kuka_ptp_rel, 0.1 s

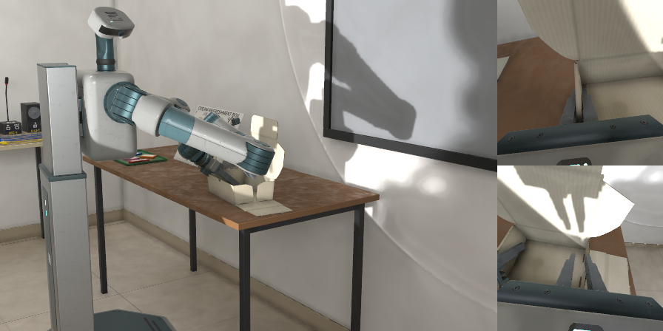R joints 63 35 -79 137 31 -101 85, 553 -111 112, 63 6 -77, 8 -100 -2, 24. L joints 75 29 -114 127 12 -93 115, 583 111 22, 77 3 -64, 5 -100 2, 10. Torso joints 655. Base. Camera -464 -2239 652, 42 88 -21, 90 -43 0

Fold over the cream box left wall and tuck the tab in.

R: PTP_REL {A1 0.35, A2 2.58, A3 1.59, A4 -1.85, A5 5.19, A6 1.81, A7 -3.21}
R: GRIP(37.4)
L: PTP_REL {A1 -0.05, A2 0.05, A3 -0.04, A4 0.07, A5 -0.08, A6 -0.03, A7 0.03}
L: GRIP(9.6)
